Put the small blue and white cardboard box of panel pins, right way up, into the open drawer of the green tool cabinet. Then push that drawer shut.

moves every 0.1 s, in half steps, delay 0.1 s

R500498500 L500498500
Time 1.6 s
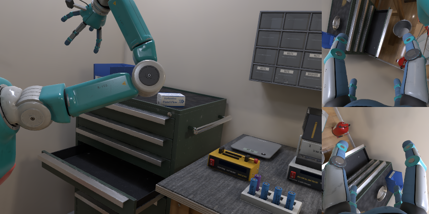C513 R432497490442567547530464588126t500427623i572500623m500572623r428500623e493523444 L338502485561574528534507406126t500573623i573500623m500427623r427500623e243476435

hold
Re500506510
R500498497 L500498497
Re497508520
Re497510525
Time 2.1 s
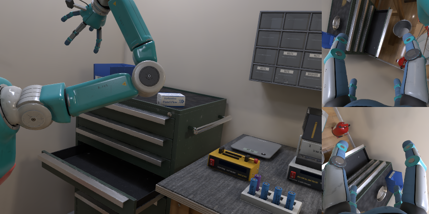C513 R432497490442567547530464588126t500427623i572500623m500572623r428500623e493524446 L338502485561574528534507406126t500573623i573500623m500427623r427500623e243476435

Re497510525
Re496506524
Re494506528
Re493510533
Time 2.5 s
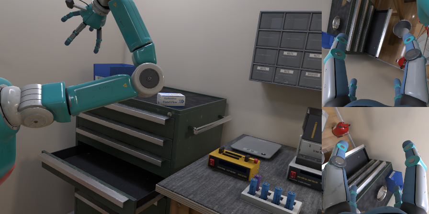C513 R432498490442567547530464588126t500427623i572500623m500572623r428500623e493526451 L338502485561574528534507406126t500573623i573500623m500427623r427500623e243476435

R512502506498502497500e491512537
R534510522495506491500e492510529
R555520538491508485500
R570528552487510480500
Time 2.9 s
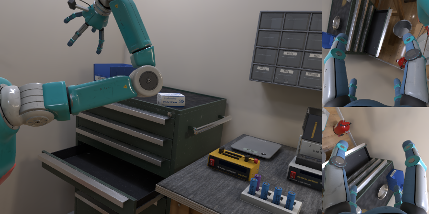C513 R435499492445569547531465588126t500427623i572500623m500572623r428500623e491528457 L338502485561574528534507406126t500573623i573500623m500427623r427500623e243476435

R580532557484514477500e505492481
R582534558486514475500e507482467
R584534556486514475500e505474464
R582532558486514475500e498464468
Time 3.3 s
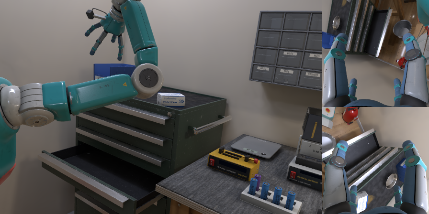C513 R452506504461582543533469589126t500427623i572500623m500572623r428500623e492526454 L338502485561574528534507406126t500573623i573500623m500427623r427500623e243476435

R578530556486514475500e494464482
R572528551488512479500
R568526549490510480500e492490522
R566528550487512480500e488488524
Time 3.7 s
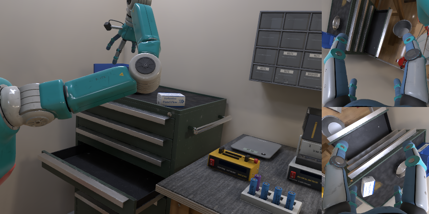C513 R469514515479591536536473589126t500427623i572500623m500572623r428500623e491520451 L338502485561574528534507406126t500573623i573500623m500427623r427500623e243476435

R568530549487512480500e487484525
R571532549488512479500e486490531
R577536554487512477500e483494543
R578542558486514475500e478500553
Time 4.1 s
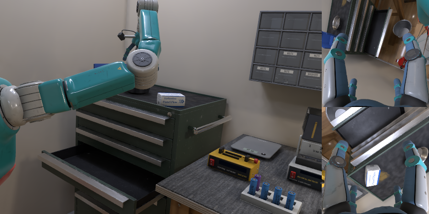C513 R484521526496596528539475589126t500427623i572500623m500572623r428500623e488518457 L338502485561574528534507406126t500573623i573500623m500427623r427500623e243476435

R577546557486514475500
R574552554486512475500
R570556552487512477500
R560556545488512479500
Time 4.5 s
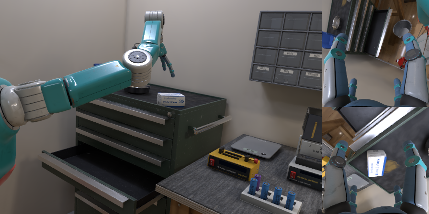C513 R501531538515597517543478587126t500427623i572500623m500572623r428500623e483519469 L338502485561574528534507406126t500573623i573500623m500427623r427500623e243476435

R546548533491508485500
R529532521494504489500
R513514507
hold
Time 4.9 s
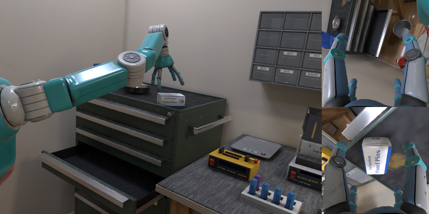C513 R512541545527596509546479586126t500427623i572500623m500572623r428500623e478521478 L338502485561574528534507406126t500573623i573500623m500427623r427500623e243476435

hold
hold
hold
R499496498
R499494498
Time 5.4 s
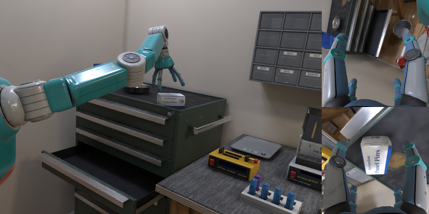C513 R512542545528596509546479586126t500427623i572500623m500572623r428500623e478521478 L338502485561574528534507406126t500573623i573500623m500427623r427500623e243476435

hold
hold
hold
R512520503501500502500t500505500i495500500m500495500r505500500
R523544507504500502500
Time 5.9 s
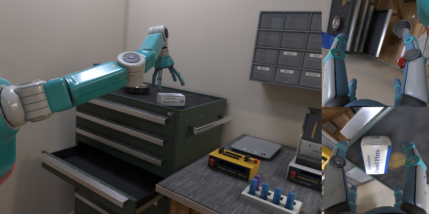C513 R512541545527596509546479586126t500427623i572500623m500572623r428500623e477521478 L338502485561574528534507406126t500573623i573500623m500427623r427500623e243476435

R526564508
R521568507t500503500i496500500m500496500r504500500
R511552504t500503500i496500500m500496500r504500500
R504530502t500503500i496500500m500496500r504500500
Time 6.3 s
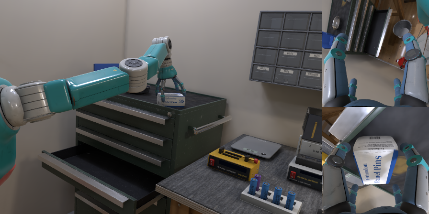C513 R516554547527596511546478586120t500433623i567500623m500567623r433500623e480526476 L338502485561574528534507406126t500573623i573500623m500427623r427500623e243476435

R500512500t500503500i496500500m500496500r504500500
Rt500503500i496500500m500496500r504500500
Rt500503500i496500500m500496500r504500500
Rt500503500i496500500m500496500r504500500
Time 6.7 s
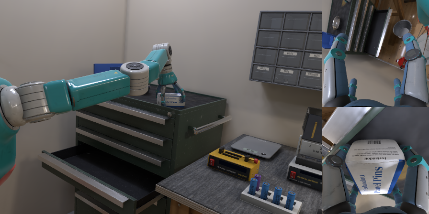C513 R517559547527596511546478586111t500437623i561500624m500561624r439500624e481528476 L338502485561574528534507406126t500573623i573500623m500427623r427500623e243476435

Rt500503500i496500500m500496500r504500500
Rt500504500i496500500m500501500r504500500
Rt500499500i499500500m500499500r501500500
Rt500506501i491500501m500489501r510500501
Rt500513501i481500500m500478500r519500500
Rt500517501i475500500m500473500r525500500
Ri477500499
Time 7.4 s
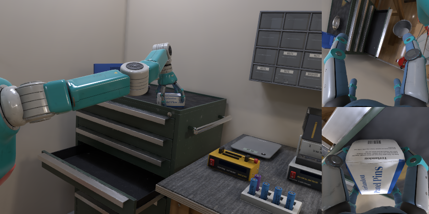C513 R517559547527596511546478586103t500441624i556500624m500558624r443500624e481528476 L338502485561574528534507406126t500573623i573500623m500427623r427500623e243476435

hold
Rr523500499
hold
hold
hold
R502496496
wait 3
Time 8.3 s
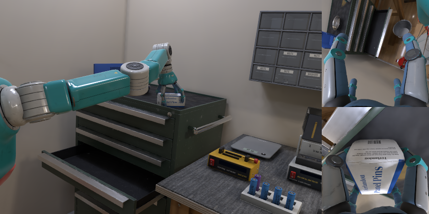C513 R517559547527596511546478586101t500442624i555500624m500557624r445500624e481528475 L338502485561574528534507406126t500573623i573500623m500427623r427500623e243476435

R495470491
R489444483
R486432478
R485436481
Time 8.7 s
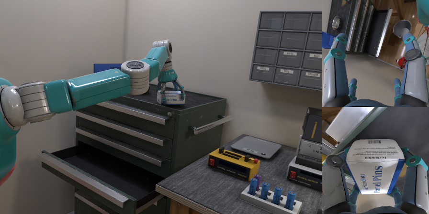C513 R516554546527596511546478586101t500442624i555500624m500557624r445500624e482526475 L338502486561574528534507406126t500573623i573500623m500427623r427500623e243476435

R493460488
R496482495
hold
hold
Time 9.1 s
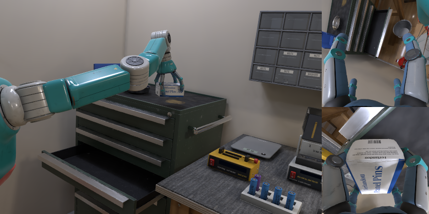C513 R514546544527596511546478586101t500442624i555500624m500557624r445500624e481523474 L338502485561574528534507406126t500573623i573500623m500427623r427500623e243476435

hold
hold
R499494498
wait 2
R474492480500496500500
R450490458500492500500
R431488440500488500500 L499496496
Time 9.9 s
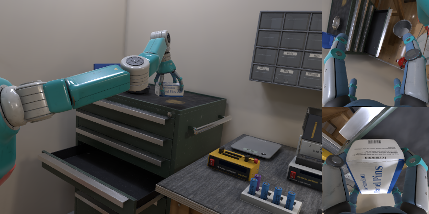C513 R513546543526596511545478586101t500442624i555500624m500557624r445500624e483523472 L338502486561574528534507406126t500573623i573500623m500427623r427500623e243476435

R420488433500486500500
R415490429500486500500
R414490428500486503500
R414492428500484503500
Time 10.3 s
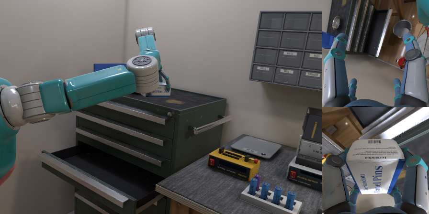C513 R497545530526596514537477590101t500442624i555500624m500556624r445500624e490521455 L338502485561574528534507406126t500573623i573500623m500427623r427500623e243476435

R413500433498484501500
R414518440500484500500
R416536451500482500500
R426558466498480501500
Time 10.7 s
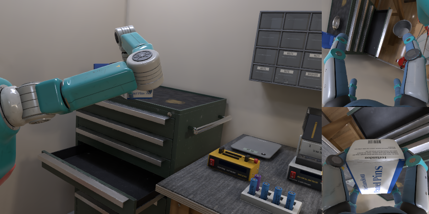C513 R478547516524596517526477594101t500442624i555500624m500556624r445500624e491517443 L338502485561574528534507406126t500573623i573500623m500427623r427500623e243476435

R438574485500482503500
R453588501500484503500
R464592513500486500500
R473596521500486500500
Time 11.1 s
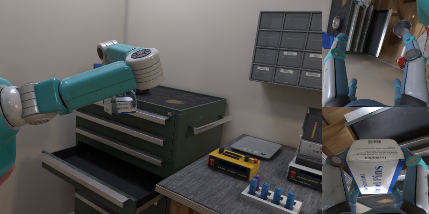C513 R465563512521596519513478597101t500442624i555500624m500556624r445500624e492516440 L338502485561574528534507406126t500573623i573500623m500427623r427500623e243476435

R478596524500486500500
R480594523500486500500
R478596524500486500500
R478596524500488500500e498538550
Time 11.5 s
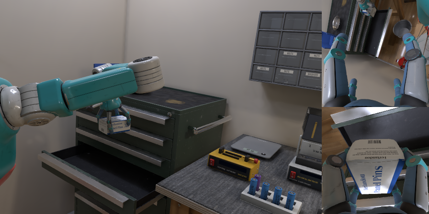C513 R460585517519596521503478597101t500442624i555500624m500556624r445500624e492522448 L338502485561574528534507406126t500573623i573500623m500427623r427500623e243476435

R478594524500488500500i478501499m499476499r523501499
R478594524503486500500
R480598523500486500500i478501499m499476499r523501499
R484596525500488500500i478501499m499476499r523501499
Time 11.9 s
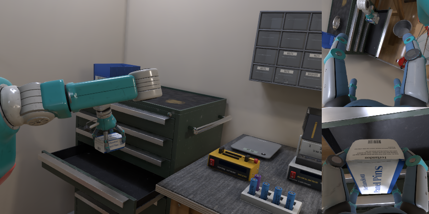C513 R455607523517596523494478597101t500442624i555500624m500556624r445500624e491531459 L338502485561574528534507406126t500573623i573500623m500427623r427500623e243476435

R487594525500490500500i478501499m499476499r523501499
R494594522502492499500i478501499m499476499r523501499
R500590523502494499500i478501499m499476499r523501499
R507588522i478501499m499476499r523501499e482554526
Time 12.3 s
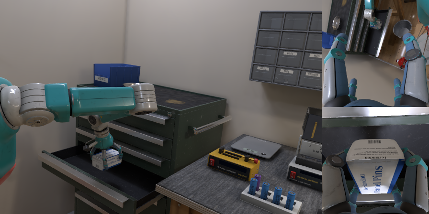C513 R452629528515596524486478597101t500442624i555500624m500556624r445500624e488545468 L338502485561574528534507406126t500573623i573500623m500427623r427500623e243476435

R512580521i478501499m499476499r523501499e481546525
R511568514i478501499m499476499r523501499
R506556508i478501499m499476499r523501499
R504540502i478501499m499476499r523501499
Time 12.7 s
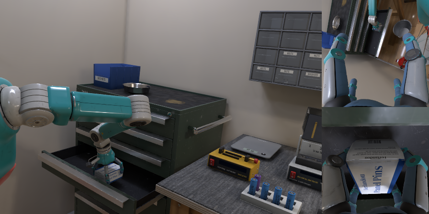C513 R454648533515596524485478596101t500442624i555500624m500556624r445500624e484556473 L338502486561574528534507406126t500573623i573500623m500427623r427500623e243476435

R502530499i478502499m499476499r523502499
R500514500i478502499m499476499r523502499
R499500498i478502499m499476499r523502499
Ri478502499m499476499r523502499
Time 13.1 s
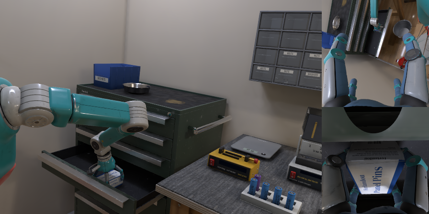C513 R455655533515596524485478596100t500442624i555500624m500556624r445500624e483561474 L338502485561574528534507406126t500573623i573500623m500427623r427500623e243476435

Ri478502499m499476499r523502499
R499502498t500511500i483501500m499482500r517501500
R499500498t500504501i494500501m500494501r506500501
Rt500499500i501500500m500501500r499500500
R499498498t500498500i502500500m500502500r498500500
R499490498t500497500i503500500m500503500r497500500
R496464495t500496500i504500500m500503500r496500500
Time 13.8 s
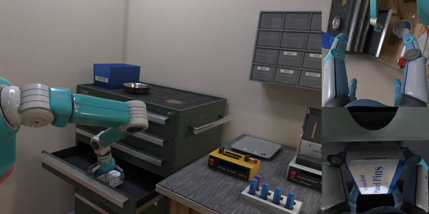C513 R455656533515596524485478596105t500440624i557500624m500559624r443500624e483561474 L338502485561574528534507406126t500573623i573500623m500427623r427500623e243476435

R495432491t500488500i514500500m500513500r487500500
R492410486t500487499i515500499m500513499r485500499
R488404481t500491499i511500499m500509499r490500499
R471410472500500500500t500498499
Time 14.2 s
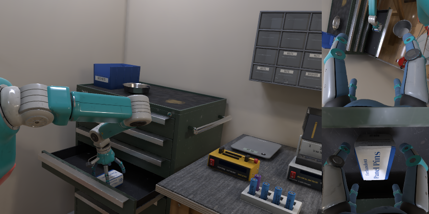C513 R454644532515596525485478596126t500429624i569500624m500570624r431500624e486553472 L338502485561574528534507406126t500573623i573500623m500427623r427500623e243476435

R451424457502500499500t500501500
R430454443503500498500i499500500
R417480432502500496500
R412494432502500496500
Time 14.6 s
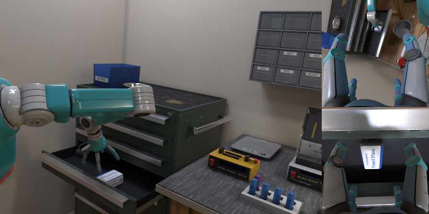C513 R444628523516595526485476596126t500427623i573500623m500572623r427500623e487546469 L338502485561574528534507406126t500573623i573500623m500427623r427500623e243476435

R412498432504500495500
R411500430504500495500
R411506430504500495500
R418526437505500496500e434574551
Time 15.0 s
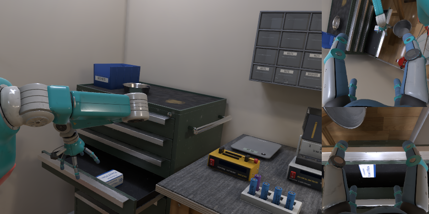C513 R425628508519594528484475595126t500427623i572500623m500572623r427500623e482555477 L338502485561574528534507406126t500573623i573500623m500427623r427500623e243476435

R428552447505500496500
R452578467504500495500
R475594484504500495500
R494582499
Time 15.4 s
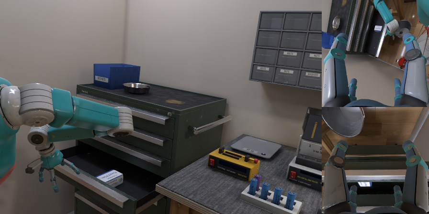C513 R410638497523592531483472595126t500427623i572500623m500572623r427500623e468572485 L338502485561574528534507406126t500573623i573500623m500427623r427500623e243476435

R504562505502500499500
R504532505
R503510500
hold
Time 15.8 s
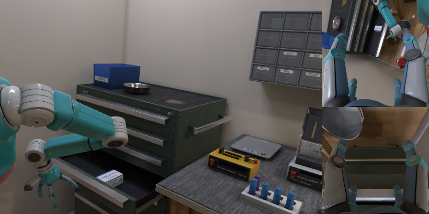C513 R410652498524591532483471594126t500427623i572500623m500572623r427500623e465580484 L338502485561574528534507406126t500573623i573500623m500427623r427500623e243476435

hold
R508496514
R518496527
R524496532
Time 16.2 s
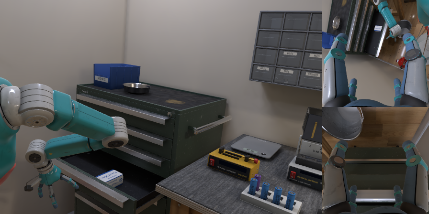C513 R410653499524592532483471594126t500427623i572500623m500572623r427500623e466579484 L338502485561574528534507406126t500573623i573500623m500427623r427500623e243476435

R524496532
R534496544
R546496563
R557496577
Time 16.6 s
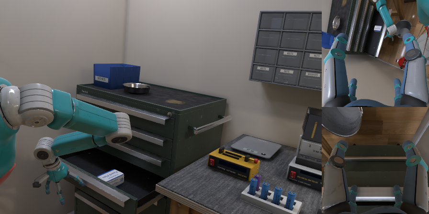C513 R415652506524592532483472594126t500427623i572500623m500571623r429500624e469575483 L338502485562574528534507406126t500573623i573500623m500427623r427500623e243476435

R558496579m500502499r498500499
R560496578m500503499
R560496578r497500499
R561496579m500504499
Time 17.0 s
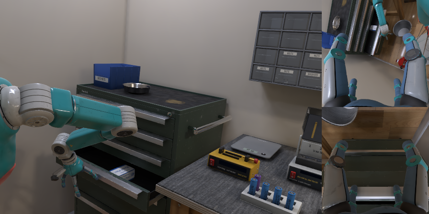C513 R427652521524592532483471594126t500427623i572500623m500571624r429500624e474568482 L338502485561574528534507406126t500573623i573500623m500427623r427500623e243476435

R561494579r496500499
R560494578
R556494573m500505498
R545494559r495500498
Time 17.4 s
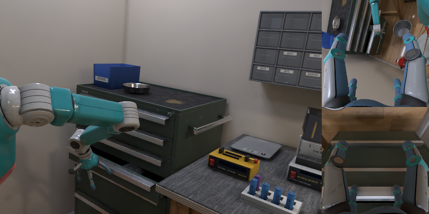C513 R439653537524592532482472594126t500427623i572500623m500571624r429500624e475564483 L338502485561574528534507406126t500573623i573500623m500427623r427500623e243476435

R533494543
R517496522m500505498r495500498
R505498506m500503499r498500499
Rm500499500r501500500
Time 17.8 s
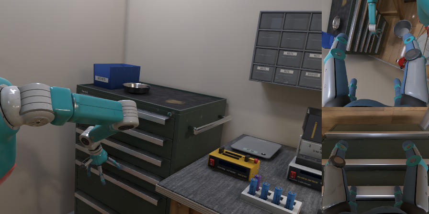C513 R446652546524591532483471594126t500427623i572500623m500575622r425500623e474563484 L338502485561574528534507406126t500573623i573500623m500427623r427500623e243476435

Rm500497501r503500501
R496496495
R487490483
R476482466
R462476448
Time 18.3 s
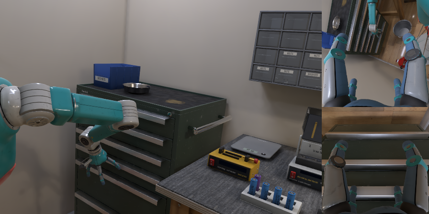C513 R445652545524591532483471594126t500427623i572500623m500573623r427500623e474563484 L338502485561574528534507406126t500573623i573500623m500427623r427500623e243476435

R456474440
R456474440
R460474445
R467478454
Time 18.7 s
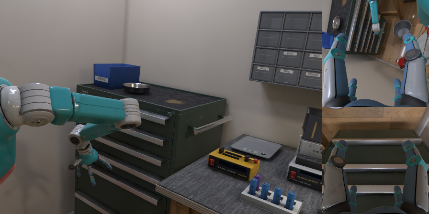C513 R436647533524591533483471594126t500427623i572500623m500573623r427500623e476561482 L338502485561574528534507406126t500573623i573500623m500427623r427500623e243476435

R476484468
R488492484
hold
hold
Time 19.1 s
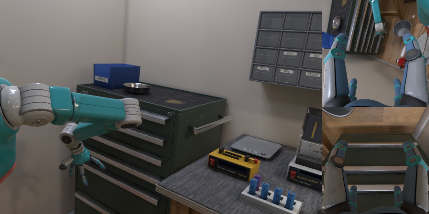C513 R431644526524591533483471594126t500427623i572500623m500573623r427500623e476561482 L338502485561574528534507406126t500573623i573500623m500427623r427500623e243476435

hold
hold
hold
hold
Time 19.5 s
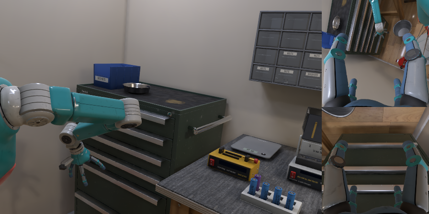C513 R431644526524591532483471594126t500427623i572500623m500573623r427500623e476561482 L338502485561574528534507406126t500573623i573500623m500427623r427500623e243476435

R500496497
hold
hold
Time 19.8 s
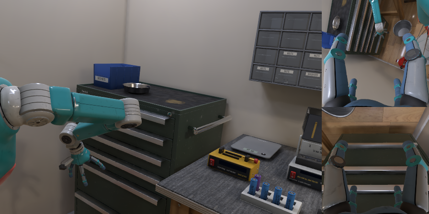C513 R431644526524591532483471594126t500427623i572500623m500573623r427500623e476561482 L338502485561574528534507406126t500573623i573500623m500427623r427500623e243476435

R500498500
done
